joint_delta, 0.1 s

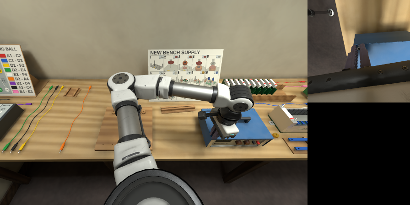R joints -22 90 87 127 88 92 155, 525 -254 107, 0 0 -100, 99 16 0, 8. Torso joints 681. Base. Head 0 48. Camera 249 0 621, 67 0 -74, 0 -100 0

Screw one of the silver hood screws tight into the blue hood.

R500501499499500501529515 B500500500
